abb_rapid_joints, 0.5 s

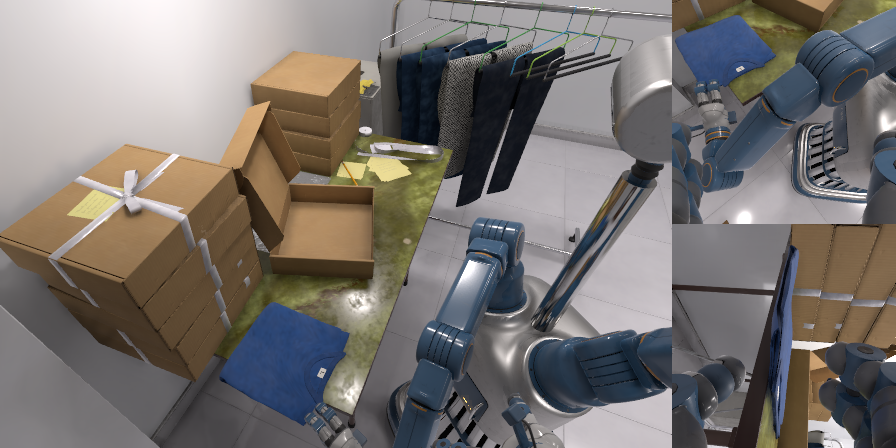R joints -33 99 -5 45 93 -103 -46, 575 -8 17, 39 -92 -8, 2 -8 100, 51, tips 0 -37 116, 15 36 117, -15 36 117. L joints -7 0 -22 107 28 79 -11, 369 190 315, 5 -75 -67, -98 -15 10, 115, tips 0 72 116, 15 -71 117, -15 -71 117. Torso joints 48. Camera 634 289 931, -25 -67 -70, -93 37 -2
T_ROB_R: MoveAbsJ [-33.2,98.6,-5.0,44.6,92.7,-103.2,-45.6], vmax, fine, tool0;
T_ROB_R: g_MoveTo 50.9;
T_ROB_R: Set_thumb [0.0,-37.4,116.0];
T_ROB_R: Set_index [15.3,36.1,117.2];
T_ROB_R: Set_middle [-15.2,36.1,117.2];
T_ROB_L: MoveAbsJ [-6.6,0.1,-21.5,107.3,28.5,79.1,-11.4], vmax, fine, tool0;
T_ROB_L: g_MoveTo 114.6;
T_ROB_L: Set_thumb [0.0,71.9,115.6];
T_ROB_L: Set_index [15.2,-70.7,117.3];
T_ROB_L: Set_middle [-15.2,-70.7,117.3];
Set_torso [47.7];

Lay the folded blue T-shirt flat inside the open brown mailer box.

T_ROB_R: MoveAbsJ [-31.1,97.0,-5.9,47.1,91.0,-99.7,-45.2], vmax, fine, tool0;
T_ROB_R: g_MoveTo 45.7;
T_ROB_R: Set_thumb [0.0,-35.2,116.1];
T_ROB_R: Set_index [15.3,33.1,117.2];
T_ROB_R: Set_middle [-15.2,33.1,117.2];
